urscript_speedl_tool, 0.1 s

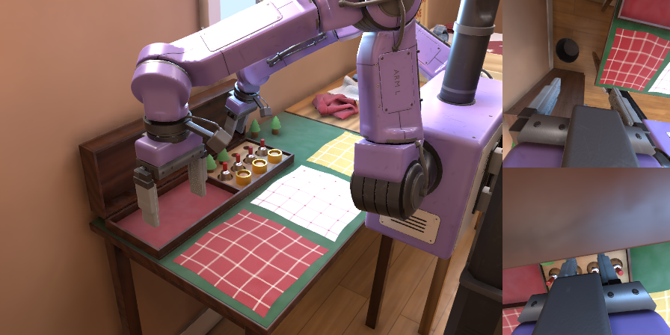R -48 589 1209, -26 94 20, 61 0 79, 40. L -120 425 610, 0 100 0, 61 0 79, 94. Base. Camera 692, 0 51 86, 100 0 0

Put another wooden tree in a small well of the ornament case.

speedl(in_tool([0.012, 0.209, 0.004, 0.00, 0.00, 0.00]), a=5) # right
rq_move(146) # right
speedl(in_tool([0.000, 0.000, 0.000, 0.00, 0.00, 0.00]), a=5) # left
rq_move(0) # left
set_base([0.000, 0.000, 0.00])
